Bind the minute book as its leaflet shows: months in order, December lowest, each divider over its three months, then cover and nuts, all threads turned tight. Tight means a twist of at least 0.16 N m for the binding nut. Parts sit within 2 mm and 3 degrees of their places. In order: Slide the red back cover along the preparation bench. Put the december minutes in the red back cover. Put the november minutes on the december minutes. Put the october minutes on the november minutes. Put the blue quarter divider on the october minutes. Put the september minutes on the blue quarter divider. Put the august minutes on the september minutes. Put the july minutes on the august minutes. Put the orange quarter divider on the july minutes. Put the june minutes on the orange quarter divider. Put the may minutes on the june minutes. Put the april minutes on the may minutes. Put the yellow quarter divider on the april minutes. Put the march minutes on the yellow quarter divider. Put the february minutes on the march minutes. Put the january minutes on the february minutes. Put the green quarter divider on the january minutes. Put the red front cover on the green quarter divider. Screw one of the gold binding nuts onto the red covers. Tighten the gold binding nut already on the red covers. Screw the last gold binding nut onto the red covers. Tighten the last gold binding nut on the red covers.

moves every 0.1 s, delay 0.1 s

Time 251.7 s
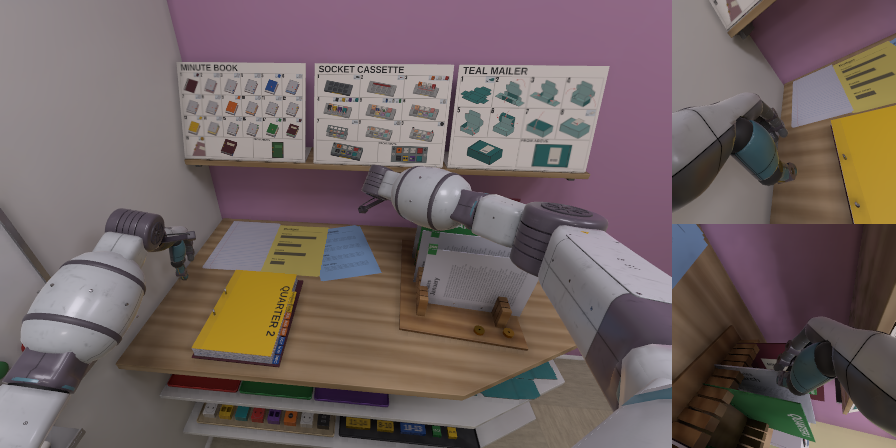C533 R563633463569571485521500598000t521549653i534566655m509566653e584573352 L387640410498600506526506403052t521478653i530406654m506406654e388612271 E474534

R444500511
R445499511
R450498510
R459499508e456496507
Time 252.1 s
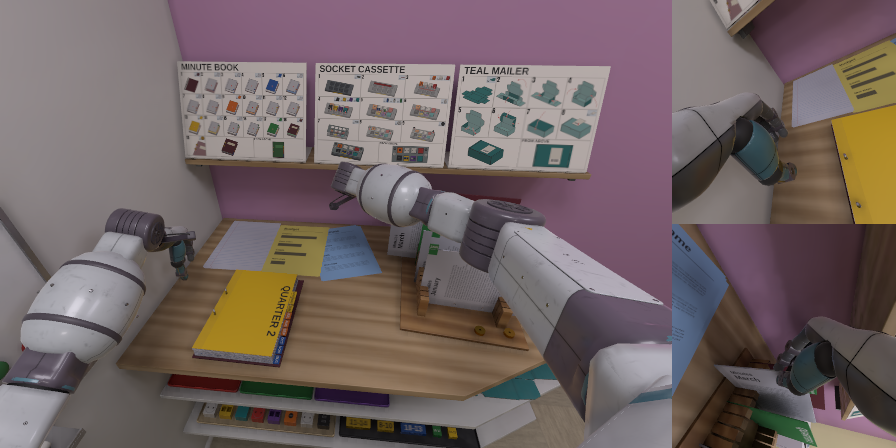C533 R538633468569571485521500598000t521549653i534566655m509567654e563574357 L387640410499600506526506403052t521478653i530406654m506406654e389612270 E474534

R476500505
R491499502
hold
hold
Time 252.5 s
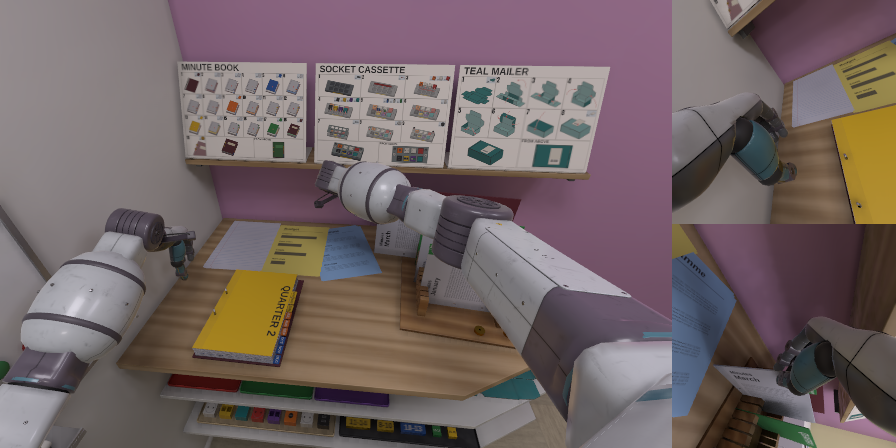C533 R534633469569571485521500598000t521549653i534566655m509567654e556573358 L387640410499600505526506403052t521478653i530406654m506406654e389612271 E474534

hold
hold
Rt502514495i498492497m500495498
R500501500t501500500i500499500m500499500
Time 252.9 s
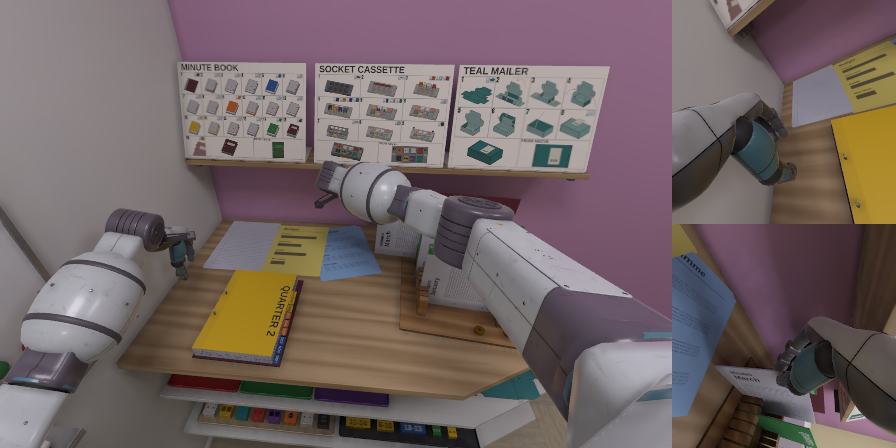C533 R534633469569571485521500598000t521548653i534566655m509567654e556573358 L387640411499600505526506403052t521478653i530406654m506406654e389612271 E474534

Rt500499500i500501500m500501500
R500502500
R501501500t500500499i500501500m500501500
R500500500i500501500m500501500
